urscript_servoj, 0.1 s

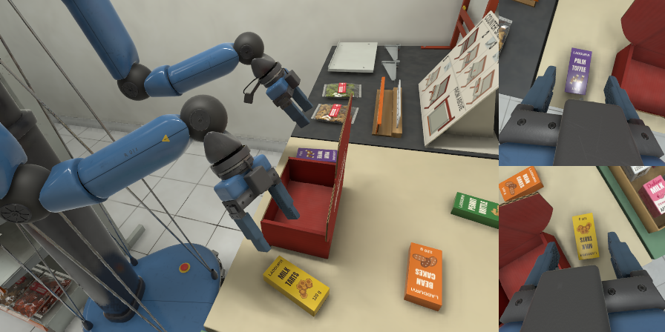R joints -18 1 108 -28 -86 50, 525 -185 160, 48 -34 -81, -59 -81 0, 74. L joints 1 4 103 7 -71 -10, 591 201 159, 60 -10 -79, -16 -99 0, 74. Torso joints 771. Camera 557 -510 573, -15 76 -63, 99 9 -12
servoj([-0.3092, 0.0127, 1.8874, -0.4962, -1.4970, 0.8692]) # right
rq_move(54) # right
servoj([0.0193, 0.0724, 1.8049, 0.1179, -1.2325, -0.1807]) # left
rq_move(54) # left
set_torso([0.771])

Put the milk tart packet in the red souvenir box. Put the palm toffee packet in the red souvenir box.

servoj([-0.3093, 0.0163, 1.8981, -0.4958, -1.5104, 0.8616]) # right
servoj([0.0196, 0.0746, 1.8134, 0.1176, -1.2432, -0.1790]) # left
set_torso([0.744])
